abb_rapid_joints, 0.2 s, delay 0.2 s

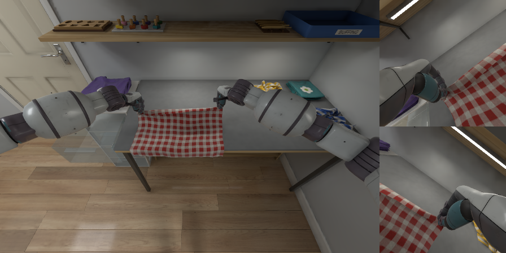R joints 71 44 -65 98 28 -60 54, 816 -174 933, 19 1 -98, 98 8 19, 0, tips 21 49 154, 30 60 154, 11 62 155. L joints 78 55 -79 97 36 -46 55, 800 288 905, 15 -2 -99, -99 8 -15, 0, tips 25 -57 151, 30 -75 153, 6 -64 154. Torso joints 523. Base. Head 0 49. Camera 162 0 1494, 66 0 -75, 0 -100 0
T_ROB_R: MoveAbsJ [70.7,43.6,-65.2,98.4,27.9,-59.6,54.0], vmax, fine, tool0;
T_ROB_R: g_MoveTo 0.0;
T_ROB_R: Set_thumb [21.3,49.2,154.1];
T_ROB_R: Set_index [29.8,59.7,153.9];
T_ROB_R: Set_middle [10.8,62.0,155.1];
T_ROB_L: MoveAbsJ [78.3,55.2,-79.0,96.9,36.1,-46.4,55.0], vmax, fine, tool0;
T_ROB_L: g_MoveTo 0.0;
T_ROB_L: Set_thumb [24.6,-57.0,151.5];
T_ROB_L: Set_index [30.1,-74.9,153.2];
T_ROB_L: Set_middle [6.2,-64.1,154.1];
Set_torso [522.6];
Set_base [0.0,0.0,0.0];
Set_head [0.0,48.8];

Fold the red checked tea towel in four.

T_ROB_R: MoveAbsJ [67.5,47.8,-64.3,107.8,22.3,-61.2,59.5], vmax, fine, tool0;
T_ROB_R: Set_thumb [26.8,89.5,134.5];
T_ROB_R: Set_index [28.1,36.5,142.1];
T_ROB_R: Set_middle [7.1,48.1,147.4];
T_ROB_L: MoveAbsJ [76.8,58.5,-78.2,102.7,32.9,-47.2,58.5], vmax, fine, tool0;
T_ROB_L: Set_thumb [26.3,-87.8,135.0];
T_ROB_L: Set_index [29.5,-56.6,145.9];
T_ROB_L: Set_middle [6.6,-52.7,148.1];
Set_base [0.1,-0.1,0.0];
Set_head [-0.2,48.8];
